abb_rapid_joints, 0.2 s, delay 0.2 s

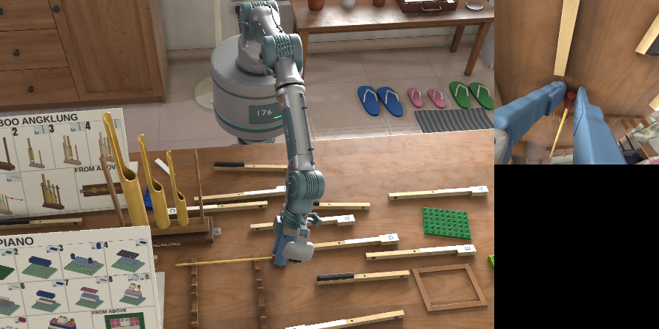R joints 7 66 52 -20 50 106, 808 -165 755, 18 -28 -94, 95 -18 24, 20. Torso joints 82. Base. Camera 1542 -446 1959, -66 17 -73, 26 96 -1
MoveAbsJ [7.4,66.2,52.3,-19.6,49.8,105.9], vmax, fine, tool0;
g_MoveTo 20.2;
Set_torso [82.5];
Set_base [0.0,0.0,0.0];

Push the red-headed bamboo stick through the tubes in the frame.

MoveAbsJ [7.4,66.4,52.2,-19.6,49.8,106.1], vmax, fine, tool0;
g_MoveTo 0.1;
Set_base [-0.1,0.2,0.0];
